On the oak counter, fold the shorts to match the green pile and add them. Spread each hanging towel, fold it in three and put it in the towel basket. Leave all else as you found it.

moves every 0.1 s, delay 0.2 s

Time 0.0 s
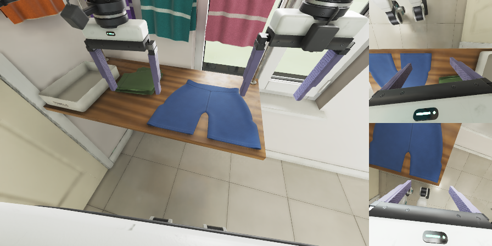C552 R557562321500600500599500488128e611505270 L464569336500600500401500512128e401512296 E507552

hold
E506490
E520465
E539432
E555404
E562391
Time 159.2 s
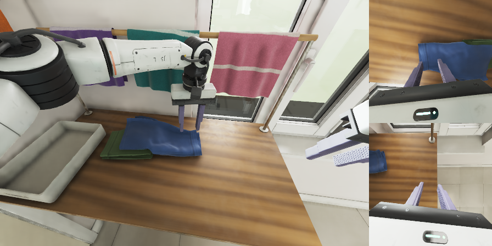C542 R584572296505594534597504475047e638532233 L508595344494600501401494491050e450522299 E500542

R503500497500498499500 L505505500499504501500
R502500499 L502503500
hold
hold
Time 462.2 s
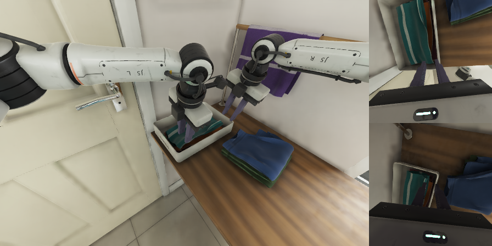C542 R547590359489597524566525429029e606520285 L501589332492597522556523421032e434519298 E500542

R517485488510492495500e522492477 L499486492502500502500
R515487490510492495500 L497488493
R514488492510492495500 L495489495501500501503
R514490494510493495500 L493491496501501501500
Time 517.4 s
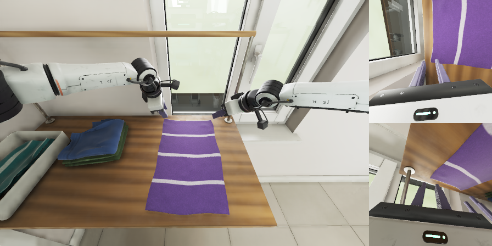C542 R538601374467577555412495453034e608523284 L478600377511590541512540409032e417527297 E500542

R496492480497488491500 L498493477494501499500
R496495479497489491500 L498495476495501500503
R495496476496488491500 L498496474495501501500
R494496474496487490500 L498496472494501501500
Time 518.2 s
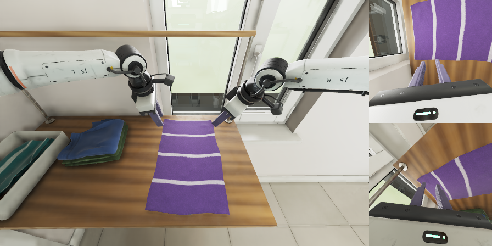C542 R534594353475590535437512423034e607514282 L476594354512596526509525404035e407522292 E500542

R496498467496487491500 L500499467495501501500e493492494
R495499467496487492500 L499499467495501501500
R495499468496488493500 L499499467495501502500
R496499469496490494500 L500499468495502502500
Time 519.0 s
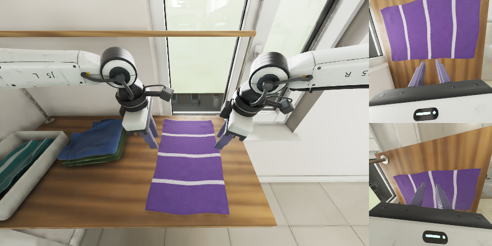C542 R530593324487597518473514405034e605508281 L476593324509599513504513401035e400518287 E500542

R497509464495491497500 L501509465496501501500
R497511463496492497500 L502510465496501501500
R497512465496492497500 L502512466497501501500e502498500
R498512467496493497500 L502513468497501502500e503499502
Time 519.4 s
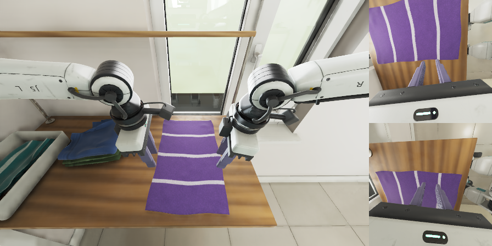C542 R529597308490599510487509401034e604507281 L476597309508599508503508400035e399519286 E500542

R498513470496494498500 L502513471497501501500e504503503
R498514473496495499500 L501513474497500501500
R499514478497496499500 L501514478497500501500
R500514482498498498500 L501515483
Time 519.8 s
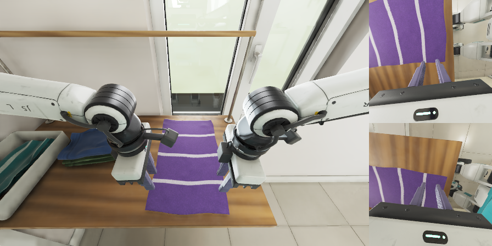C542 R528603294493600504498504400034e602507283 L477602295506600504501504400035e400519287 E500542

R500516487 L500516487
R500519490 L500518490499500501500
R500517493499499500500e493504506 L500517493
R500514495e494503505 L500514496
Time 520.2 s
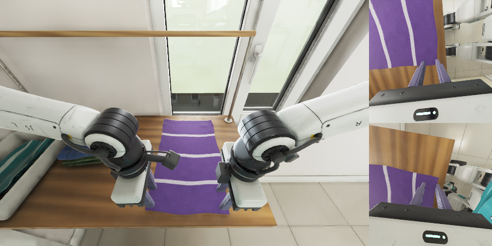C542 R528611286495600502501502400034e599510286 L477610287505600502501502400035e402523289 E500542

R500507498e497504503 L500508497
R500502499
hold
hold
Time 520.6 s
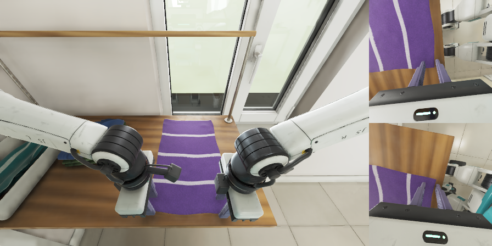C542 R528615284495600501502501400034e597511287 L478615286504600501501501400035e403525290 E500542

R500502500 L500501500
R500504500 L500504500
R501506499 L500506500
R501507499 L501507501
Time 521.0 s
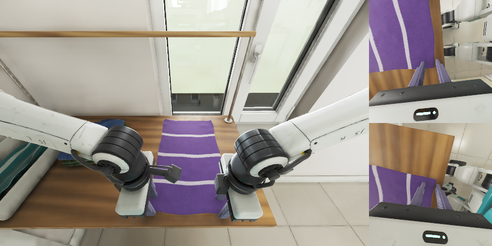C542 R528616284495600501501501400034e597512288 L477616286504600501501501400035e403525290 E500542

R500506500 L501506501
R500505500 L500505500
hold
hold
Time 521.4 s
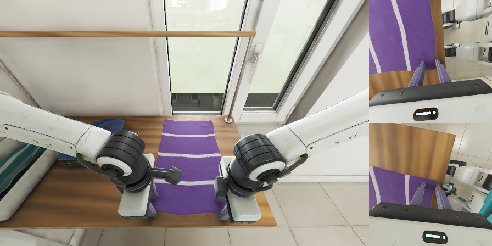C542 R528618284495600501502501400034e596513289 L478618286504600502501501400035e404527291 E500542

hold
R500503500499500500497 L500502499499501500497
hold
hold
hold
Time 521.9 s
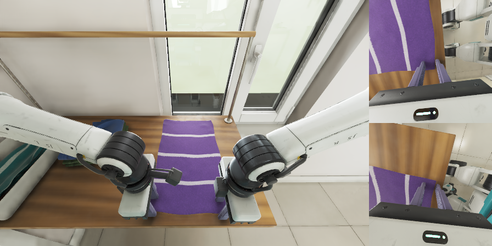C542 R528618284496600501501501400034e596513289 L478618286504600501501501400032e404527291 E500542

R500503500499500500496 L500502500499500500496
hold
R501503500499500500495 L500502500499500500496
L500502501
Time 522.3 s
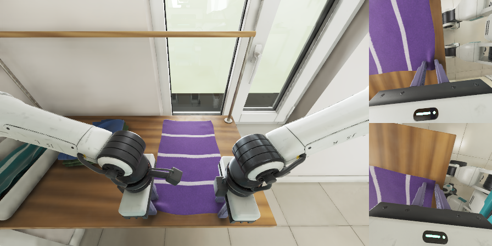C542 R528618285496600501502501400024e596513289 L478618287504600501501501400024e404527291 E500542

R501503500499501500497 L500502501500500500497
R501503501
R501503501499500500496 L499502501499500500496
R501503501
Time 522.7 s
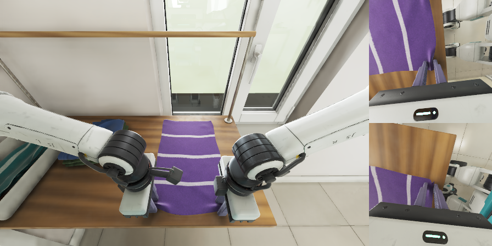C542 R528618285496600501501501400021e596513289 L478618287504600502501502400021e404527291 E500542

R501503501500500500496 L500502501499499500496
L500502502
R501503501499500500493 L500502501500500500494
R500503502499500500493 L500502502500500500494
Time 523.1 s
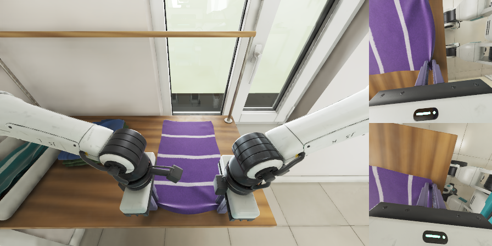C542 R528618286496600502501502400013e596513289 L478618288504600501501501400013e404527291 E500542

hold
R501503502 L499502502
R501503503 L499502503
R500503503
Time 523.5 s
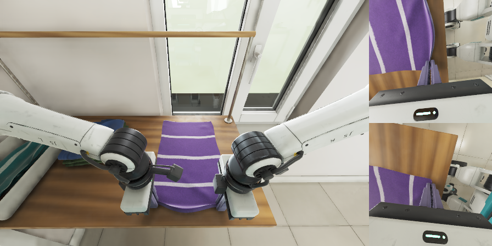C542 R528618286496600501502501400005e596513289 L478618289504600501501501400005e404527291 E500542

hold
L500502501
hold
hold
R501499500 L500498499
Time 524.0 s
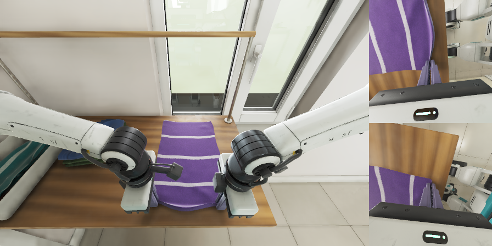C542 R528618287496600501502501400004e596513289 L478618289504600501501501400005e404527291 E500542

R501494499 L500494498500500499500
R501487497500500501495 L500487496501500499495
R501482495 L501481493
R501480495 L501479492e499485496
R501479495501500500500 L501479493e498486496
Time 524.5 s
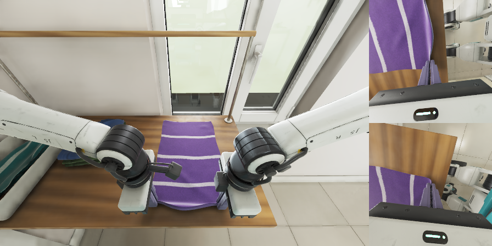C542 R529613285495600501501501400002e599511286 L478612287505600502501502400003e403524290 E500542

R501478494500500500500 L501479493e497487496
R502478495 L501479492499500499500e496487494
R502478495499500501500 L502478493
R502478495499500501500e510490487 L503477493499500499500
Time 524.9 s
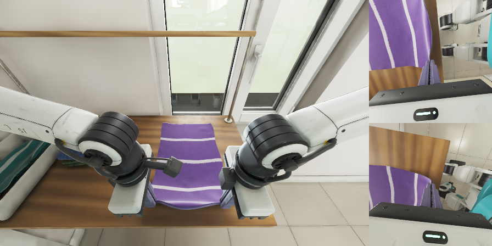C542 R529604283495600502501502400002e602506282 L478604284505600502501502400003e402518287 E500542

R502478496499500501500e508491488 L502478494
R502478498e507493489 L501479496499500500500
R502479499499500500500e506494490 L502479498
R502480500e505494491 L502479499
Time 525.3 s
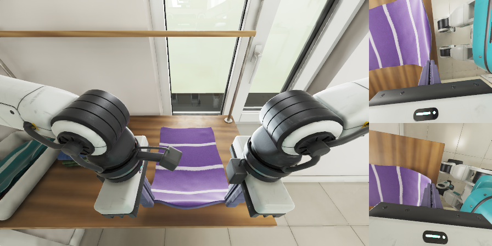C542 R530592281493600501501501400002e606502276 L479592281507600501501501400003e401513285 E500542

R501480500 L501480500
R501481500 L501481500
R501485500 L501485500
R501490500 L501490500
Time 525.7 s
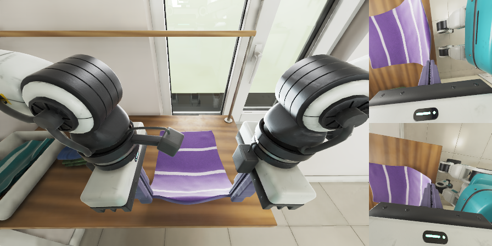C542 R531584281493600500501500400002e608499272 L480584281507600500501500400003e401509283 E500542

R501496500
R500499500 L500499500
hold
hold
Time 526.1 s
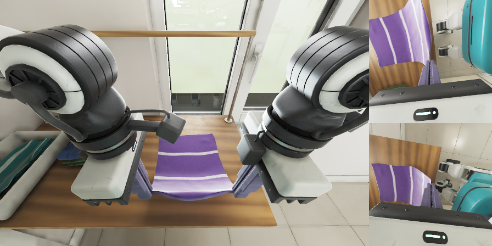C542 R531580281493600500501500400002e609499271 L480580281507600500501500400003e401508283 E500542

R500505502499500500500 L500505502499500500500
R499510503498500500500 L499511503498501500500
R499514505497500500500 L499515505496501500500
R499516507496500500500 L500515507496500499500
R499515509495500500500 L500514509495500499500
